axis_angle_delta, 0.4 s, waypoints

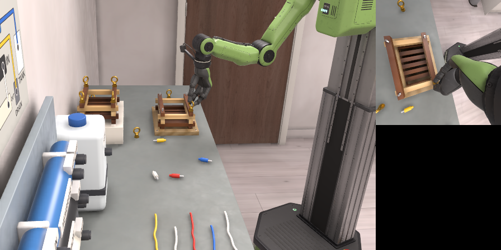R 593 -177 128, 56 21 -80, -75 -29 -60, 5, tips 15 37 124, 22 56 127, 2 58 128, -10 40 66. Base. Camera 1399 1189 784, -45 -78 -43, -87 48 5

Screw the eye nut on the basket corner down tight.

position: -0.4 -0.1 0.5; rotation: -0.09 -0.14 0.99 5.7; gripper: 0.7; thumb: 0.0 -0.2 0.0; index: 0.0 0.2 0.0; middle: 0.0 0.1 0.0; ring: 0.0 0.0 0.0
base: 0.0 0.0 0.0
